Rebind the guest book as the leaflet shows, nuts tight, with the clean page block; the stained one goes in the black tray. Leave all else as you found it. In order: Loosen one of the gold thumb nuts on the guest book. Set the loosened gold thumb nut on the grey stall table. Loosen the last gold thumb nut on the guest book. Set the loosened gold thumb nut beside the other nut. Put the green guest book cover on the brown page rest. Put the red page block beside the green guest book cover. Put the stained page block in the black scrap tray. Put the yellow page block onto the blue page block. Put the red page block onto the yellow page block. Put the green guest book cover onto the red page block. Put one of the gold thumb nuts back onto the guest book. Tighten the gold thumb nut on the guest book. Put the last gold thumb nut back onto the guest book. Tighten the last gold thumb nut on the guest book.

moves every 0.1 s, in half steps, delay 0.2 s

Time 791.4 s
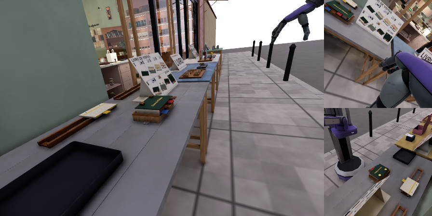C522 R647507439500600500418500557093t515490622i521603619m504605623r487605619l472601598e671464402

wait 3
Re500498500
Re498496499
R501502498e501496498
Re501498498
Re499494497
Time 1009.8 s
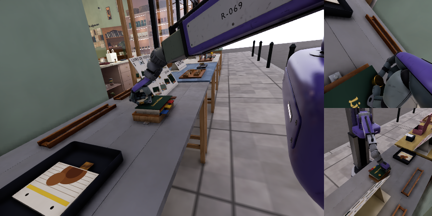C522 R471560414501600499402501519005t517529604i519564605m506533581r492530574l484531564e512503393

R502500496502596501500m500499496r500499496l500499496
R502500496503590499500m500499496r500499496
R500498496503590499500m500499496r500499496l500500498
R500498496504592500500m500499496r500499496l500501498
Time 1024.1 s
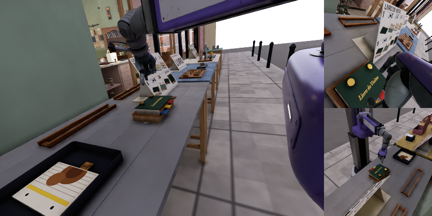C522 R480531409500600500509500600036t515510613i515585614m506536587r492531578l482532571e500480364

hold
hold
hold
hold
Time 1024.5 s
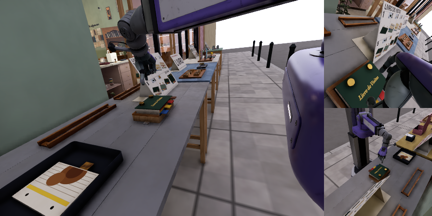C522 R480531409500600500509500600036t515510613i515585614m506536587r492531578l482532571e500480364

done
